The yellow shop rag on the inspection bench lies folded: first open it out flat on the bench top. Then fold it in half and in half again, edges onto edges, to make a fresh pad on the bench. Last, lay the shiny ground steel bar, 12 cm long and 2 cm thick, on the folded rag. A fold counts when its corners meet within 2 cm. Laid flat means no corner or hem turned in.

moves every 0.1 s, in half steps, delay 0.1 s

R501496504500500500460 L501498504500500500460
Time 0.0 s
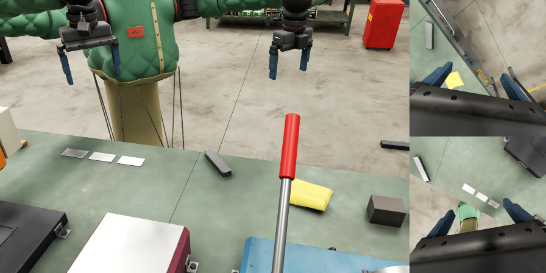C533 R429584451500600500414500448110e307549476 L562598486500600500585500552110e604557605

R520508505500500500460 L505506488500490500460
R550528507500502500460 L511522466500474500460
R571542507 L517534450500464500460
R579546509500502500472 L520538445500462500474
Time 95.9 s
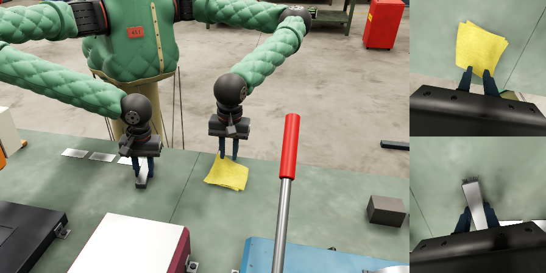C533 R454659445500600500400500504030e338554461 L516650452500600500403500524025e579577561

L489536511
L494524508
L497516505
L499506502
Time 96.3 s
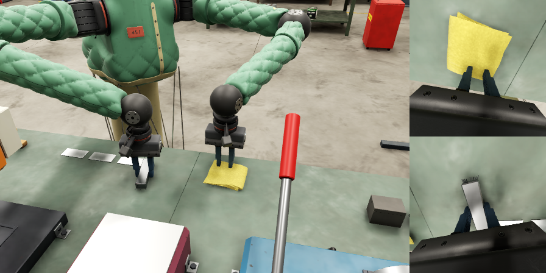C533 R454659445500600500400500504030e338553461 L514658453500600500403500524025e579580561

hold
hold
hold
R501484502 L505480503
R503472503 L511458501
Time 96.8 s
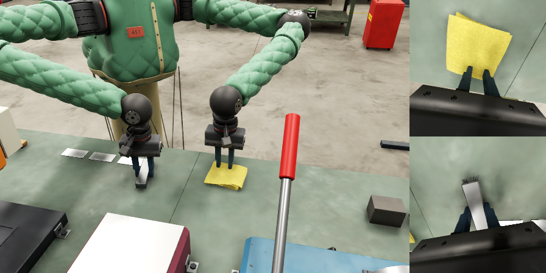C533 R454659445500600500400500504030e338553461 L514658453500600500403500524025e579580561

R511458503 L524436497
R519448503 L542426493499500502500
R534454503498496501500 L566434484499500504500
R549470503500490500500 L585450476502498508500
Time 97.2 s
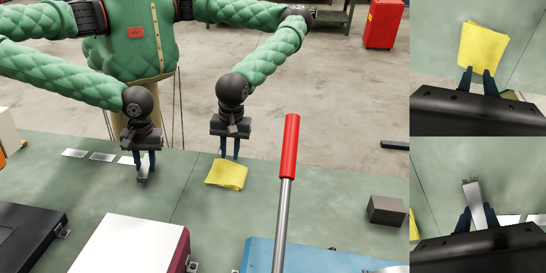C533 R456652445500600500400500504030e339551461 L519646452499600500403499524025e581575563

R558480500501488502500e567496486 L593456468503498510500
R558484500500488500500e569498487 L593458468502500508500
R557484503500488500500e570498489 L589458471500500508500
R553484504500488500500 L588456473500500508500
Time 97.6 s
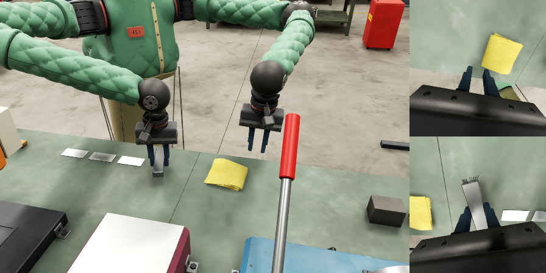C533 R468648444499600500400499496030e350548459 L538637445493600502403493523025e582573565

R555482503499488498500 L590454473500500508500
R552484502499488498500 L584456474500500506500
R534488501498492501500 L550474486
L516490498500500500500
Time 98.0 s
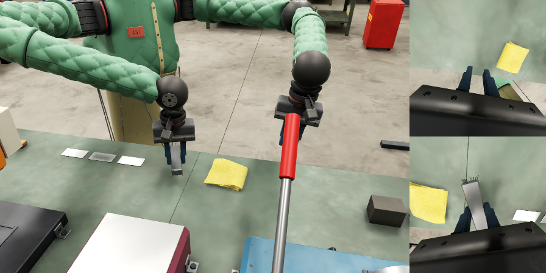C533 R480646444500600500401500486030e362548458 L559627437486599503404486523025e581571563

hold
hold
hold
R501494504
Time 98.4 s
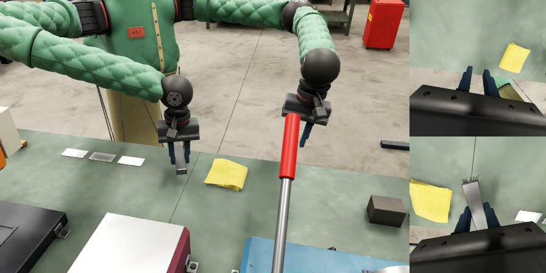C533 R481646444499600500401499486030e362548458 L559627437486599503404486523025e581571563

hold
R503496503 L501500502
hold
hold
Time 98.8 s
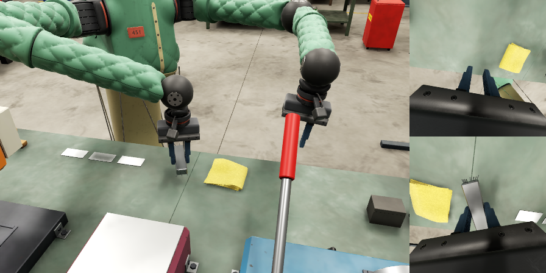C533 R481647444499600500401499486030e362548458 L559627437486599503404486523025e580572563

hold
L486496518501484504500
L473500530502470508500
R501492504 L468502536500464508500
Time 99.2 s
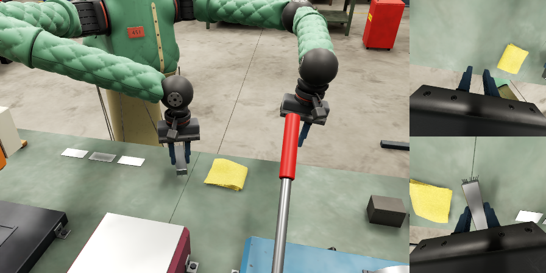C533 R481647444499600500401499486030e362548458 L557627439485599502402484515025e581572564

L468500534500464508500
L466500534502462508500
L465502532503462510500e510510512
Re518508497 L465502532503464510500e511510516
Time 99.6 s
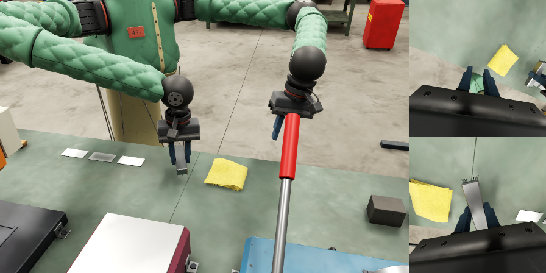C533 R481646444499600499401499486030e362548458 L550628446479598498403479488025e587573571

L470500533502464508500
L468498534502464508500
L470502533502464508500
L467500532501464510500
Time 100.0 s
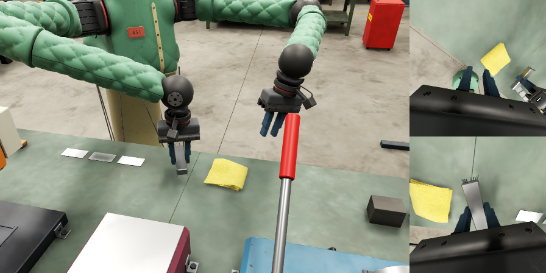C533 R481646444499600500401499486030e362548458 L542629453474596493413473458025e593574580

L470500533501464510500
L468502534502464508500
L469502531502466508500
L467502530502464508500
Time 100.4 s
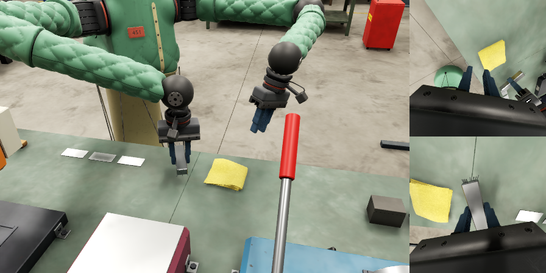C533 R481646444499600500401499486030e362548458 L535630460471595486430469436025e597574586

L468504528503464510500
L468506526503464510500
L467508524502464508500
L466510520503468512500
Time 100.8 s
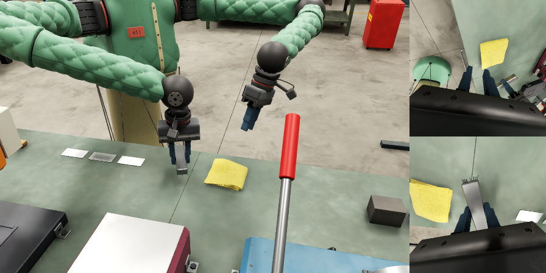C533 R481646444499600500401499486030e362548458 L528632465470593479452467419025e600575591

L463512517503470518500
L461516515504470522500
L462516513506472523500e500530500
L459520509506472523500e496532493
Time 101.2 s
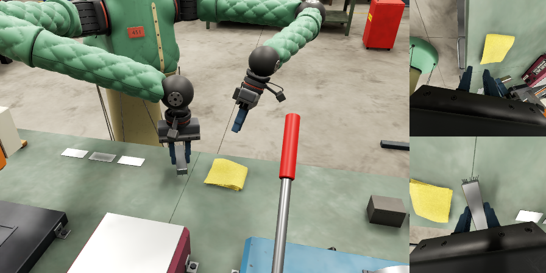C533 R481646444499600500401499486030e362548458 L521635468463590476474465410025e601578593

L460522505506472523500e496534493
L458524505506472523500
R499494502 L460524505506472523500
L459522503505472524500
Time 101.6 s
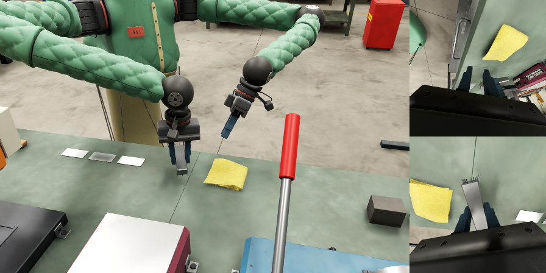C533 R481646444499600500401499486030e362548458 L511642469453583471503468405025e601585594

L459524503505470524500
L459522503505472524500
L459522503506472523500
L461524502506472523500
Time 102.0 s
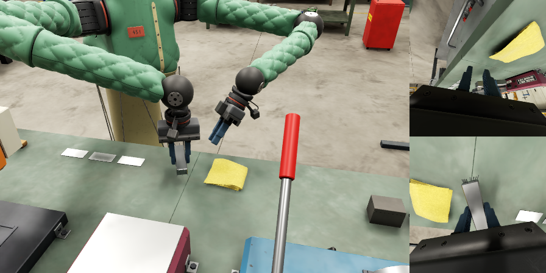C533 R481646444499600499401499486030e362548458 L502648469446575463529475407025e601591595

L463520502504474522500
L478512502502484514500
L492502502502494506500
hold
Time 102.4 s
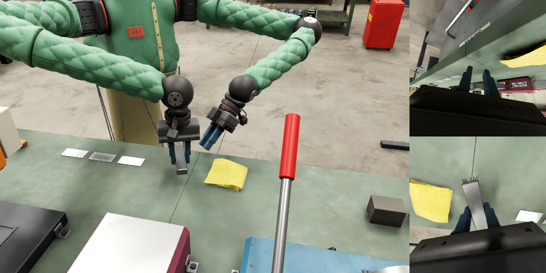C533 R481646444499600500401499486030e362548458 L497651469443571458542482411025e601595595

hold
R523492502500496500500 L517498537
R548492501502490499500 L534500571
R561492504500488500500 L545502587e531500581
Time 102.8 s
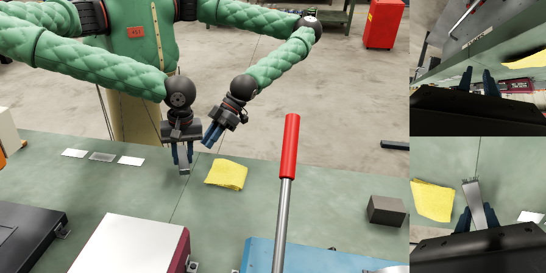C533 R485646444500600500401500483030e364548457 L500651474443571458543482411025e602595598

R557492503500490500500 L542502584e525502576
R556492501499490498500 L542500582e521506577
R558494500499490498500 L536500577e519504576
R559496504500488500500 L522500548e510504545
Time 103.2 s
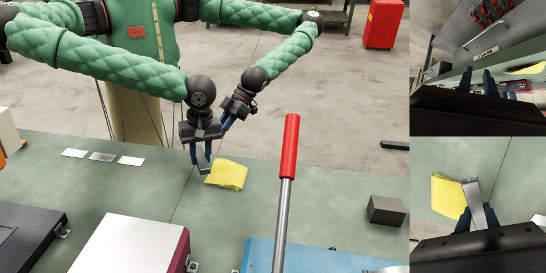C533 R497646444500600500403500475030e376549457 L510652491443570458543482411025e609594617

R561498504500488500500 Le500512506
R563502503499486498500 L498498501
R559506502499486498500
R537520504e557528503
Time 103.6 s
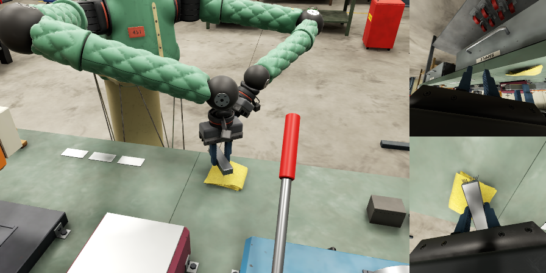C533 R513648444500600500407500465030e393553457 L512652495443570458543482411025e610594624

R514530504e540528501
R501528502e527530499 L494496502
R496524501500498500500e520530498
R496518501e518526499
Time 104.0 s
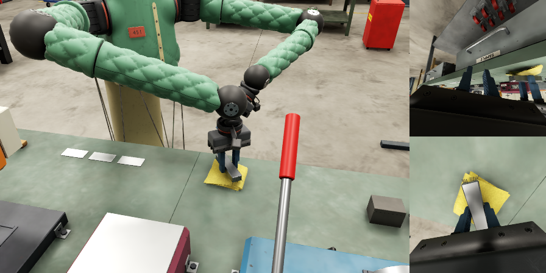C533 R516655444500600500407500463030e396556457 L512652495443570458543482411025e610594624

R498512501e516524500
R498502501e515518500
Re513514501
hold
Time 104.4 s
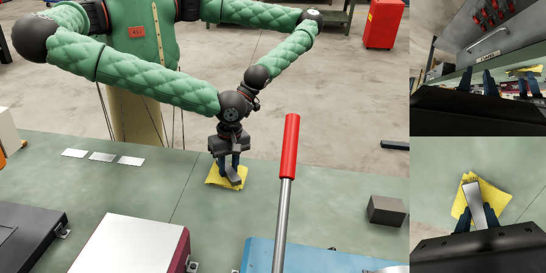C533 R516657444500600500407500463030e397557457 L512652495443570458542482411025e610594624

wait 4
L496496499
hold
hold
hold
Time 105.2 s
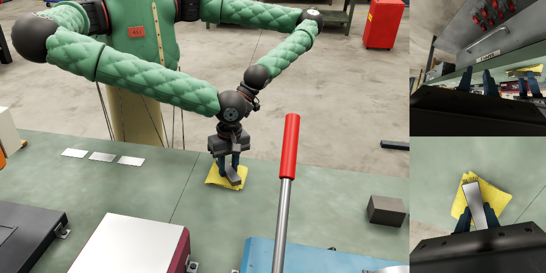C533 R516657444500600500407500463030e397557457 L512652495443570458542482411025e610594623

R496482501 L503494495489504491535
R494468502 L509490489479510483500
R487454499500502500500 L511488487474512482500
R475450501 L511488487474512480500
